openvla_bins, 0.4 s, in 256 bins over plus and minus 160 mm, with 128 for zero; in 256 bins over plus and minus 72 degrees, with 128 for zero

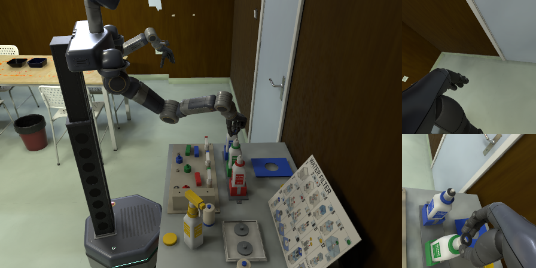R 150 -6 1418, 0 85 53, 62 -42 66, 19, tips 15 29 124, 24 62 125, 7 64 125, -10 43 58, -22 41 53. L -219 -457 1994, 0 85 53, -59 43 -68, 96, tips 15 12 123, 21 -106 124, 4 -106 125, -13 -107 122, -28 -104 102. Base. Camera 986, 0 -85 -53

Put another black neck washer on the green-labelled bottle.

139 139 134 128 130 129 11 128 128 128 128 128 128 128 128 128 128 128 128 128 128 128 128 128 128 128 128 128 255 128 128 128 128 128 128 128 128 128 128 128 128 128 128 128 128 128 128
